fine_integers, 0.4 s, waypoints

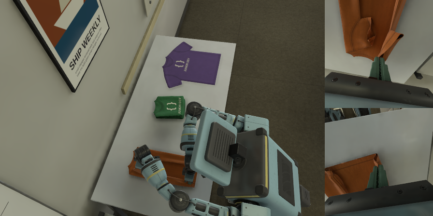R 394 56 59, 2 24 -97, 6 97 24, 2. L 689 24 138, 21 -4 -98, 7 100 -2, 2. Base. Camera 298 553 1638, 19 -52 -83, -98 -19 -10
39435,5636,5863,922,31042,3788,219,68856,2357,13750,1019,29243,-438,210,0,0,0

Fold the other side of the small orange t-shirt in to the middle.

39347,4118,4650,928,30912,4675,0,68528,-1156,10516,1003,28754,-528,546,1,-3,1
